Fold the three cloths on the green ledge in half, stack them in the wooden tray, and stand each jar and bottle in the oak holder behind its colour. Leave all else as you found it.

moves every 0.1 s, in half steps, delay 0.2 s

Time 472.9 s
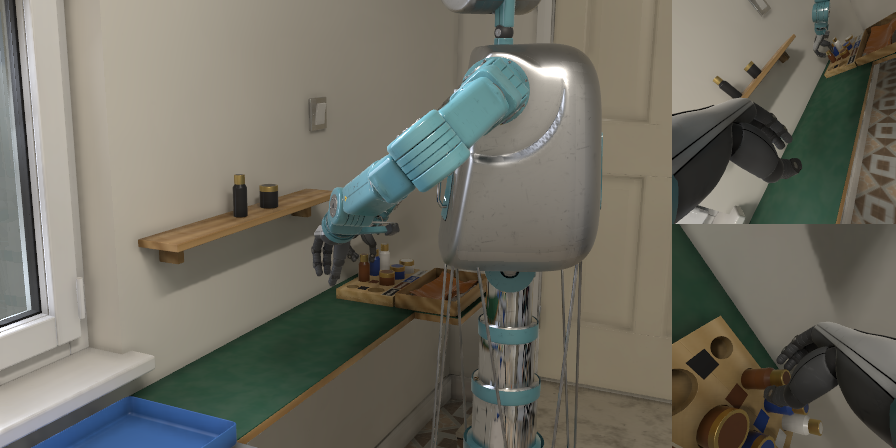C512 R518643810518594530412502547039t515520624i521574625m504574625e580543796 L494608637490597524536526410026t515473624i521433625m504432625e530536544

R503460480500496500500
R505466457500488500500
R509478433503482500500
R509486419504478501500
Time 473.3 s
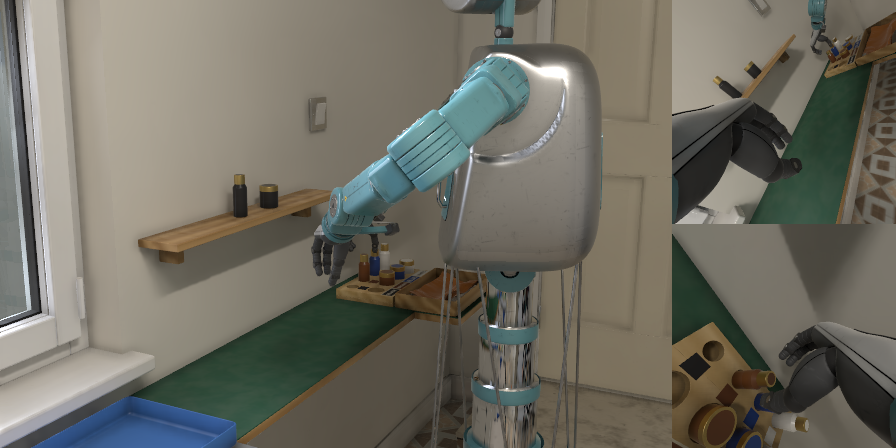C512 R518636807517594530411502545057t515511624i521583625m504583625e583539798 L494608637490597524536526410026t515473624i521433625m504432625e530536544

R506490411503474500500
R503488411503474500500e493502499
R497484411501474501500e486502497
R489480414501472501500e482504496
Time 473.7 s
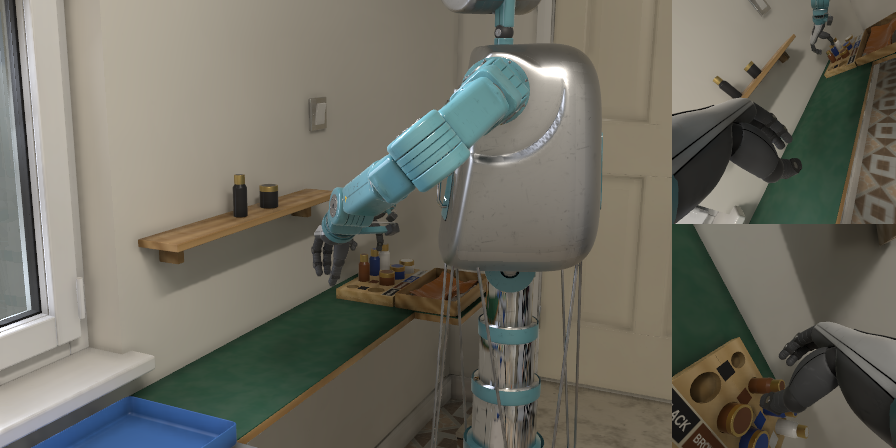C512 R519632790511593535404500529057t515511624i521583625m504583625e584540798 L494608637490597524536526410026t515473624i521433625m504432625e530536544

R483476417500472500500
R478474417500474500500
R473470418500474500500
R471468421499474499500
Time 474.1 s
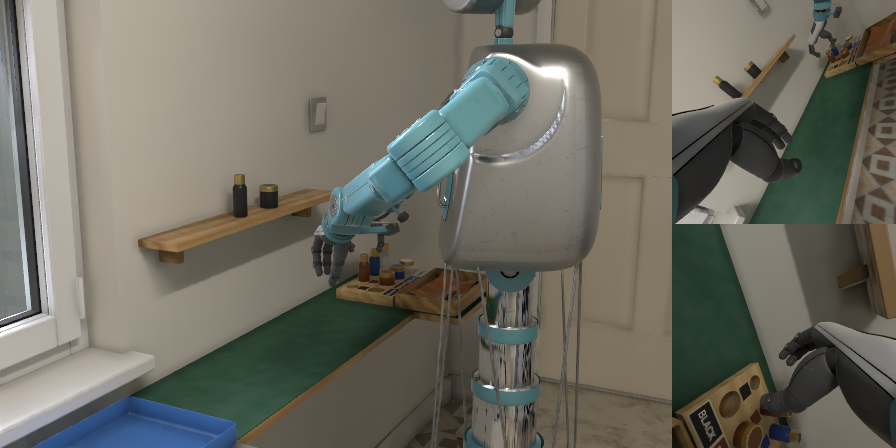C512 R517627772503593537400499510057t515511624i521583625m504583625e579541796 L494608637490597524536526410026t515473624i521433625m504432625e530536544

R471466424499474499500e460498489
R469466425500472500500e456494488
R468462427500472500500
R468456430500470500500
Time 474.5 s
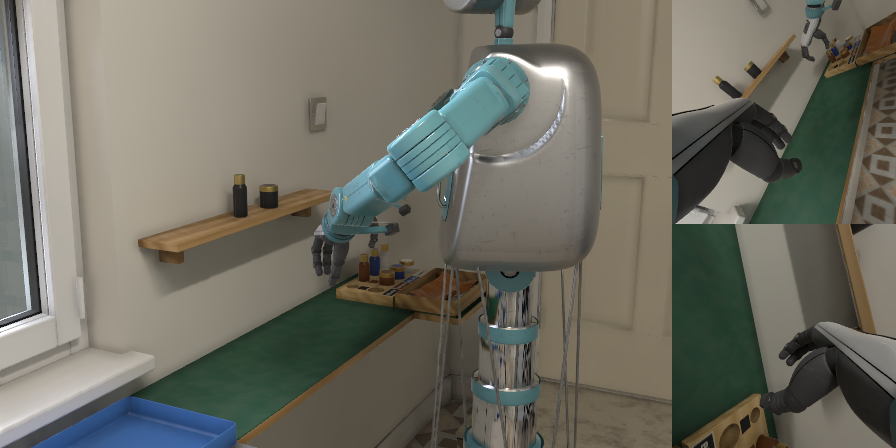C512 R510620755496593537401500490057t515511624i521583625m504583625e571541794 L494608637490597524536526410026t515473624i521433625m504432625e530536544

R469452437500470500500
R472450442500470500500
R475446451500468500500
R477442455499468499500e476460499
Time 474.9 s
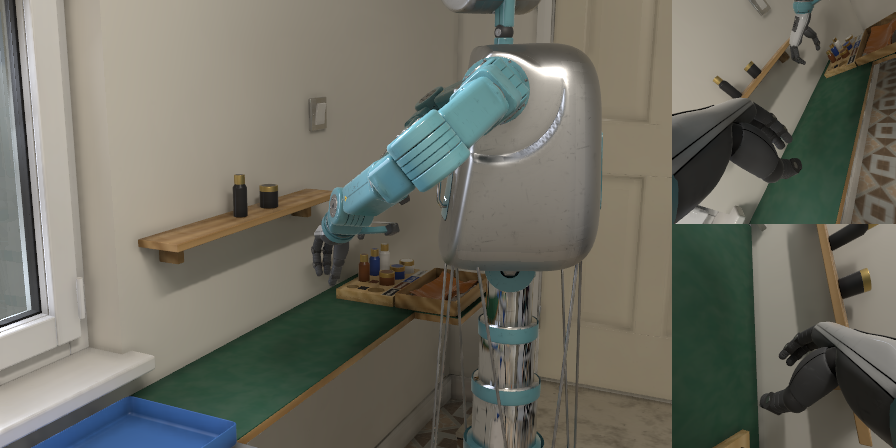C512 R504611740488593536405500469057t515511624i521583625m504583625e563538792 L494608637490597524536526410026t515473624i521433625m504432625e530536544

R477438458499470499500
R474434458500472500500
R470430459499476501500
R467428462499484501500
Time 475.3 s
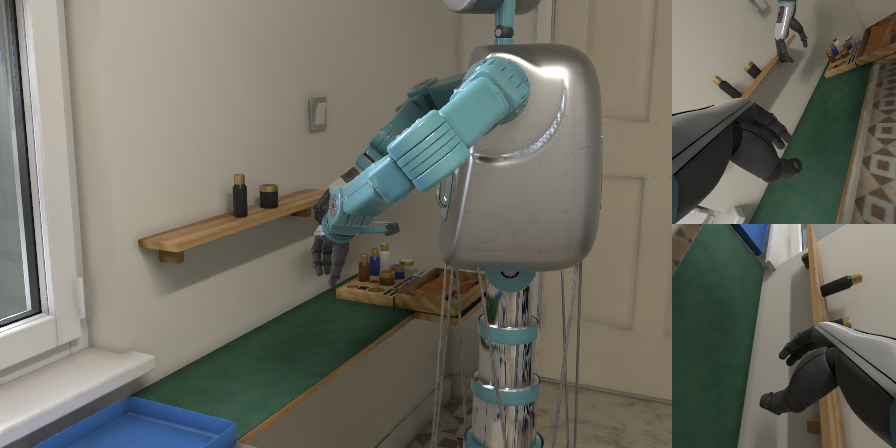C512 R498598731481593532415500448057t515511624i521583625m504583625e558530791 L494608637490597524536526410026t515473624i521433625m504432625e531536544

R463430461
R458432462e454454472
R451432467500502500500e453454465
R444436474500504500500
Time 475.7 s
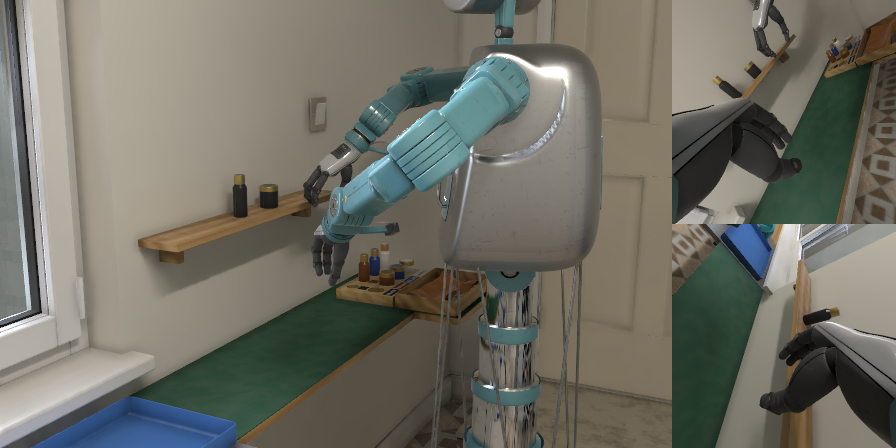C512 R491583722477593529420499440057t515511624i521583625m504583625e550522787 L494608637490597524536526410026t515473624i521433625m504432625e531536544

R436444488
R428454502
R427472510
R432490512
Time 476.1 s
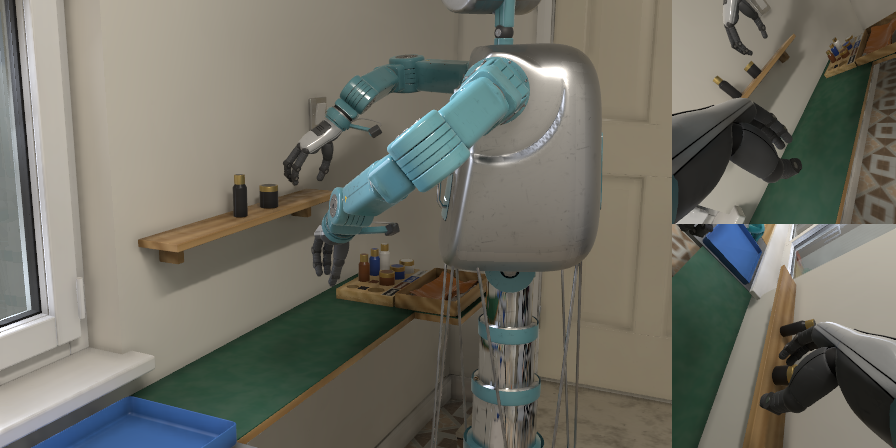C512 R478570718478593530419500441057t515511624i521583625m504583625e543515780 L494608637490597524536526410026t515473624i521433625m504432625e531536544

R445502514
R458510515
R470514513
R479512510e496502496
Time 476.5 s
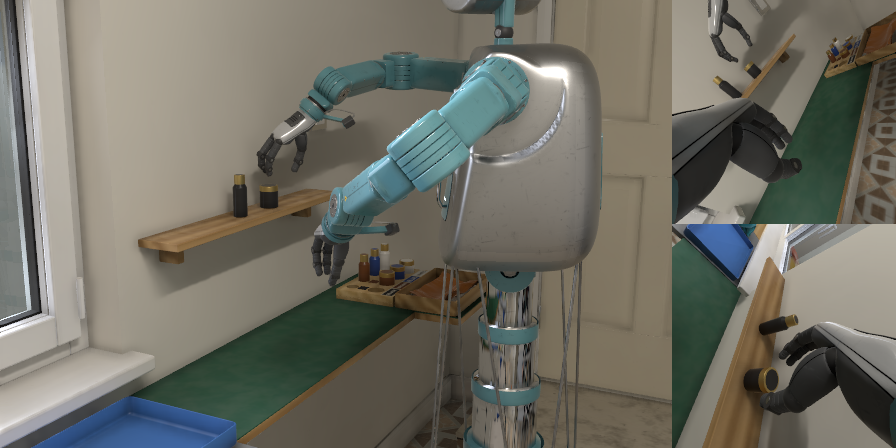C512 R465568720478593530419500441057t515511624i521583625m504583625e540515777 L494608637490597524536526410026t515473624i521433625m504432625e531536544

R489506506e499498499
Re501498501
hold
hold
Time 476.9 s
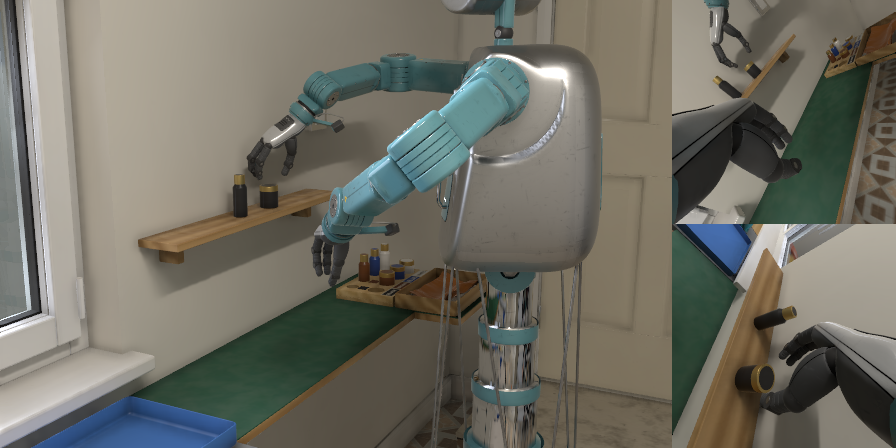C512 R461570722478593530419499441057t515511624i521583625m504583625e539516776 L494608637490597524536526410026t515473624i521433625m504432625e531537544

R500502500
R500504500
R499506499
R499510499
R497512500
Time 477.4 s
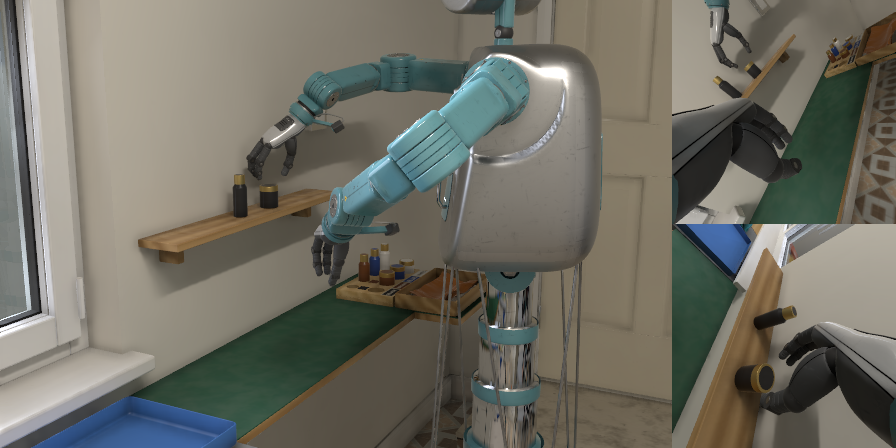C512 R461571722478593530419499441057t515511624i521583625m504583625e539516776 L494608637490597524536526410026t515473624i521433625m504432625e531537544

R497512500501500499500
R497510500
R500510500
R500512500
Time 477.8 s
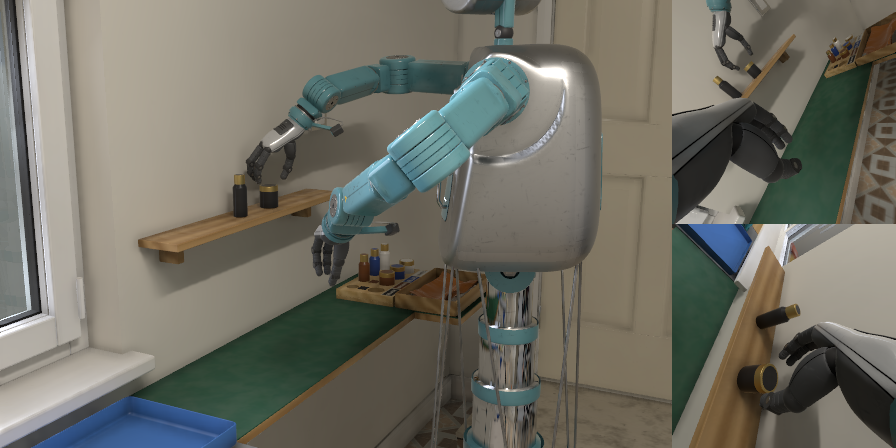C512 R461573722478593530419500441057t515511624i521583625m504583625e538517775 L494608637490597524536526410026t515473624i521433625m504432625e531537544

R500512500
R497512500
R497512500
R499512499
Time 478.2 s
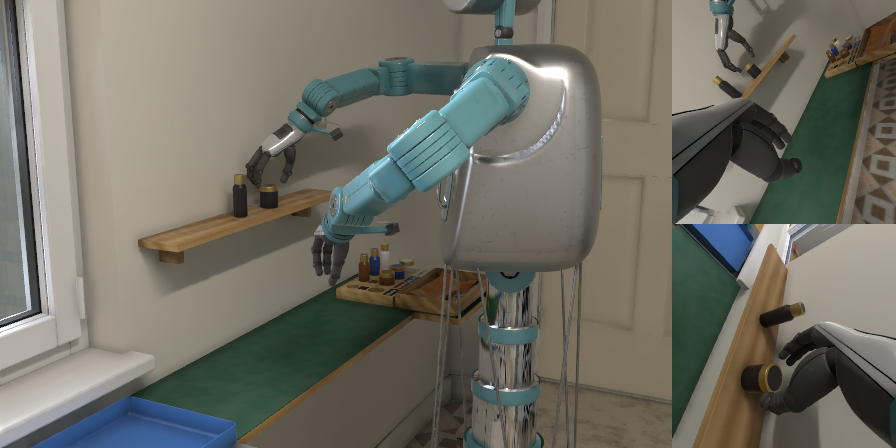C512 R461575722478593530419500441057t515511624i521583625m504583625e538519775 L494608637490597524536526410026t515473624i521433625m504432625e531537544

R500510500
R499510501
R499512501
R499512499
